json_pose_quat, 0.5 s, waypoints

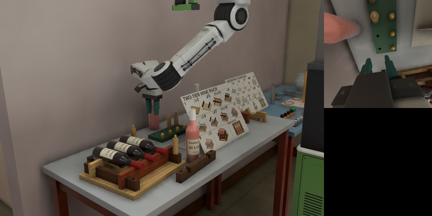R 719 83 139, 0 0 -100, -100 -2 0, 39. Base. Camera -404 1245 619, 65 -71 -27, -74 -67 -3
{"arm": {"position": [0.719, 0.083, 0.139], "rotation": [0.000, 0.716, -0.698, 0.003], "gripper": 0.039}, "base": [0.000, 0.000, 0.000]}

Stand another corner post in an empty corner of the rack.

{"arm": {"position": [0.710, -0.030, 0.117], "rotation": [0.001, 0.704, -0.710, 0.002]}}
